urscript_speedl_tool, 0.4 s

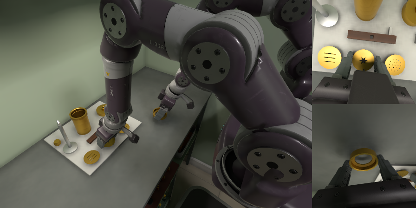R 39 534 568, -36 93 11, -28 1 -96, 67. L -172 544 416, -33 91 23, 57 0 82, 55. Base. Camera 575, 2 65 76, 100 -4 0

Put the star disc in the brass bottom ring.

speedl(in_tool([0.034, 0.046, 0.037, -0.05, -0.02, -0.09]), a=5) # right
rq_move(6) # right
speedl(in_tool([0.000, 0.000, 0.000, 0.00, 0.00, 0.00]), a=5) # left
rq_move(132) # left
set_base([0.000, 0.000, 0.000])
